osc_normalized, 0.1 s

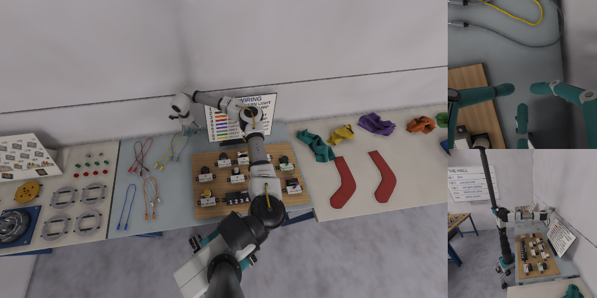R 656 -247 137, 2 -6 -100, 37 -93 7, 24, tips 0 -19 200, 16 9 200, -16 10 200. Base. Camera 34 -51 1105, 38 -27 -89, -59 -81 0

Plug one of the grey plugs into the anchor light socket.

[0.000, 0.003, 0.001, 0.000, 0.000, 0.000, 0.72, 0.000, 0.000, 0.000, 0.000, 0.000, 0.000, 0.000, 0.000, 0.000, 0.006, -0.046, 0.033]
